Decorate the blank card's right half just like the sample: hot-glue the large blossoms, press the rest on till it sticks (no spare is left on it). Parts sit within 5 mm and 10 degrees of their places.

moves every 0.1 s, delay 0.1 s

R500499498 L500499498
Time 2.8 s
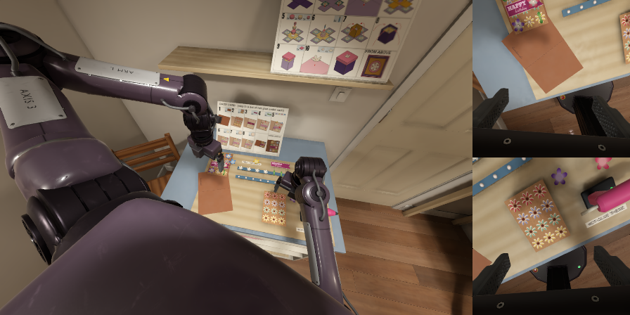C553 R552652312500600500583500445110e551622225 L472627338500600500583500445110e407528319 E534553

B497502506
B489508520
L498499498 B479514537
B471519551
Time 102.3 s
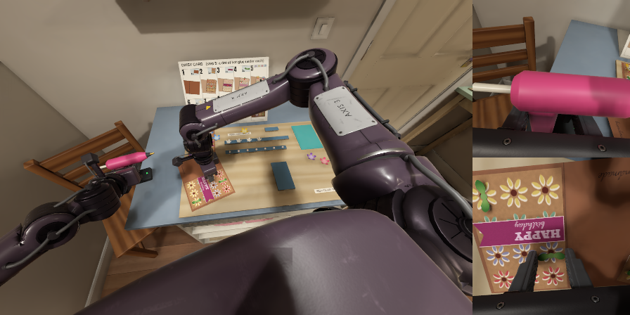C555 R472645327501600500456501590035e539545331 L405618323470555578594500535047e375572205 E477555

R501504499501500501506
hold
hold
hold
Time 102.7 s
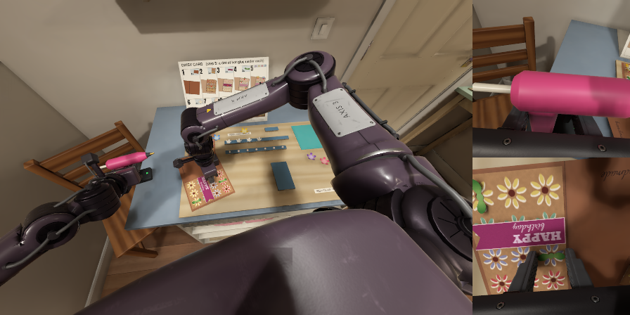C555 R472647327500600500456500590046e538546331 L405618323470555578594500535047e375572205 E477555

hold
hold
hold
R501494499
R501491499500500500460
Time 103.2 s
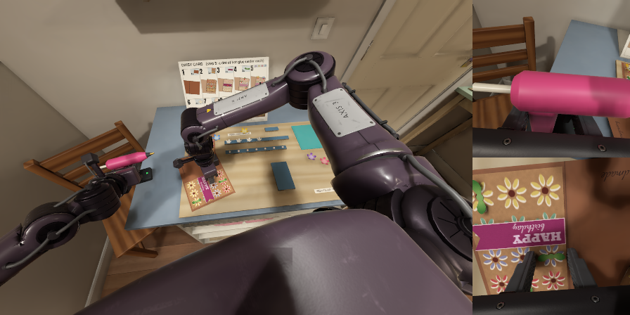C555 R472647326500600500456500590041e539546331 L405618323470555578594500535047e375572205 E477555

R501493500
hold
hold
hold
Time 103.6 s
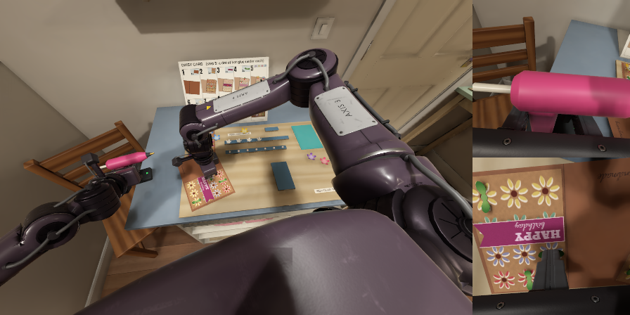C555 R472645327500600500456500590000e539545331 L405618323470555578594500535047e375572205 E477555

hold
R502500499
R502503499
R501507499
R501507500
R501505500
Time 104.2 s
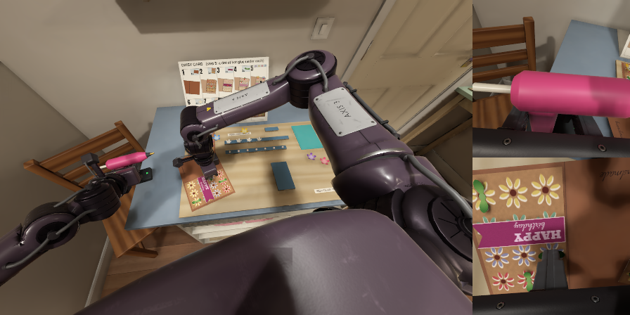C555 R472647327500600500456500590000e538546331 L405618323470555578594500535047e375572205 E477555

R501504499
R501506499
hold
hold
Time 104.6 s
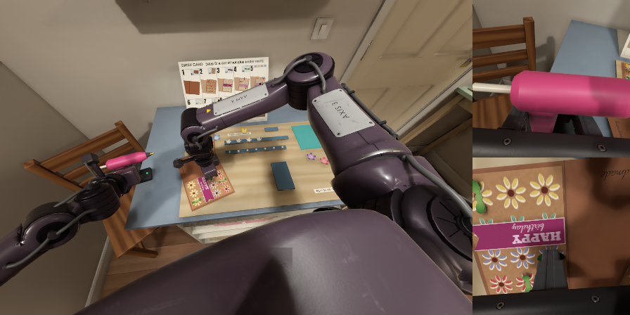C555 R471647327500600501456499590000e538547332 L405618323470555578594500535047e374572205 E477555

hold
hold
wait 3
R501498499 L507498499502505506500
R501490501500500500540 L513498498504509511500
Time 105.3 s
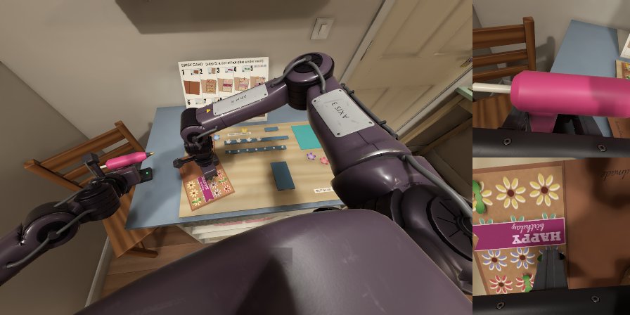C555 R471647327500600500456500590000e538547331 L406618323471553580595503532047e375572204 E477555

R502483512500505500540e504490500 L514497496505511513500
R503480525500511500540e505490500 L514495496506511514500
R504485538500514500540e503495500 L515495496506511515500
R503492547500514500540e499499500 L515496497505511515500
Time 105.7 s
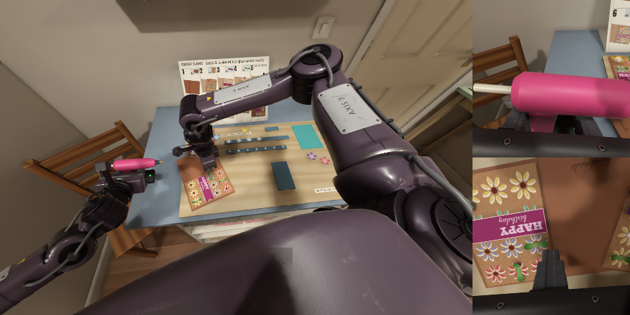C555 R472640335501600500466500594000e540543331 L411617322475543587596518519047e375572203 E477555

R504497550500515500540e493500499 L514497497505511514500
R504499550500515500540 L515497497505511514500
R503500550500515501540 L516498496505512514500
R504502549500515500536 L516497496505512514500
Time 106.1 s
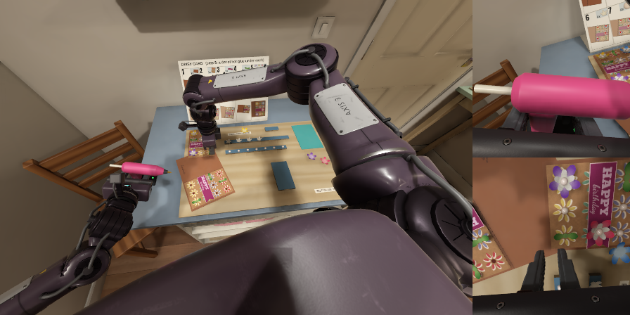C555 R473639360500600499492501600031e536544330 L418616320484530594591541503047e376575202 E477555

R504504549501515500500 L515497496505511514500
R503506546501514500500 L516498495505511514500
R503505536501511500500e461516488 L516498495505511514500
R502502524501508500500e466512486 L516498496505511514500
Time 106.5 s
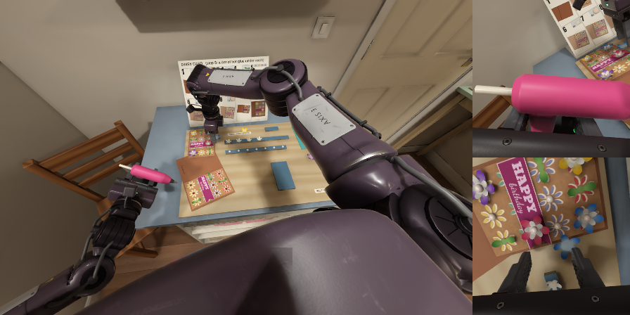C555 R474641378501600499511501599052e526549328 L424615319493522597581557493047e376576201 E477555

R501499512 L516497495505512514500
R501499503 L517498495505512514500
L517498495505511514500
L517499496505511514500
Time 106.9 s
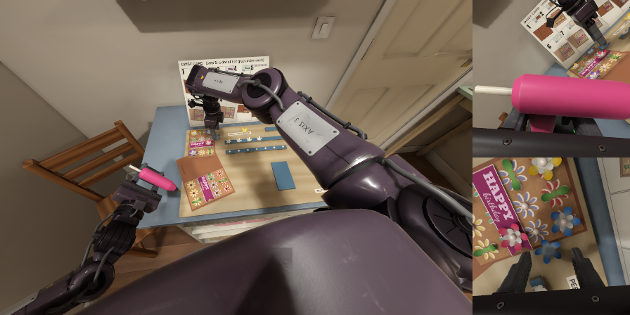C555 R474642383501600499515500599052e517552324 L431614317508514599563576484047e376575200 E477555

L516499496504512514500
L516499495504512514500
L516498494505511514500
L516499494505511513500
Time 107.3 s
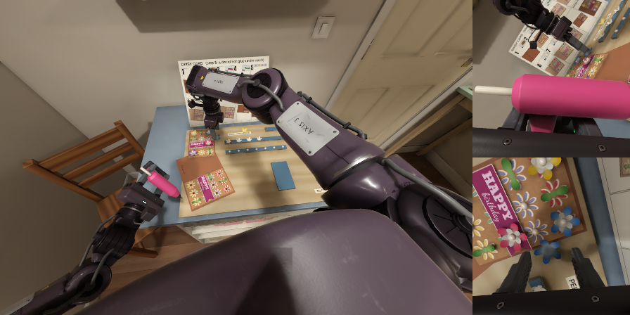C555 R474642383501600500515500599052e517552324 L438614315523510597541589480047e376573200 E477555

L516499495505511514500
L516499495505511514500
L516499495504511513500
L514500495504510512500
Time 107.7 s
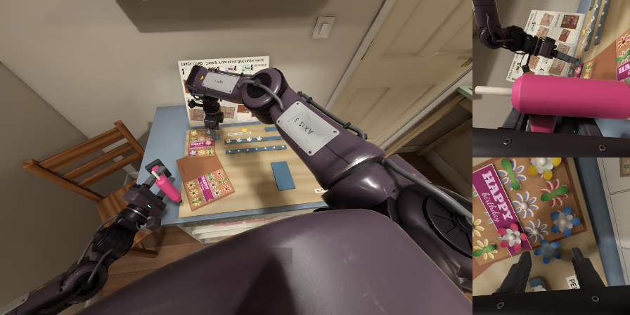C555 R474642383501600500515500599052e517552324 L444615313537510592519597482047e375571199 E477555

L509500496502506507500
L504499498
L502498500500501501500
L501499500
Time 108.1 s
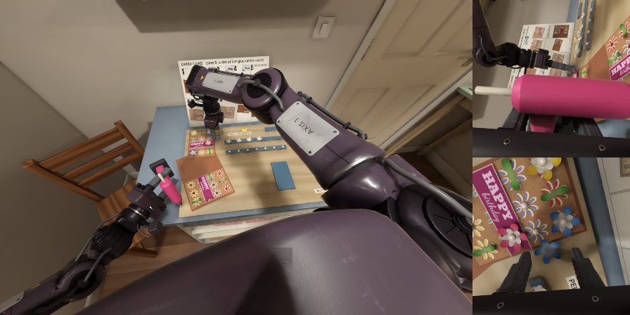C555 R474642383501600500515500599052e517552324 L446615313541511590512598483047e375570199 E477555

hold
hold
hold
R503499497 L502499499
R504499496 L503499499
